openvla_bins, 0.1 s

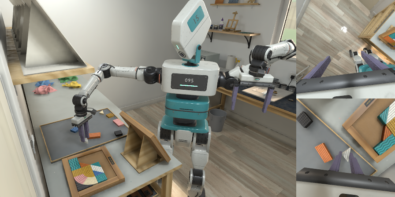R -391 245 1234, 0 91 41, -38 38 -84, 31. L 472 46 938, -1 91 41, -98 -9 17, 128. Base. Camera 804, 1 -91 -41

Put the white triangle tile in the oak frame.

134 136 110 129 124 126 42 128 128 128 128 128 128 255 128 128 128
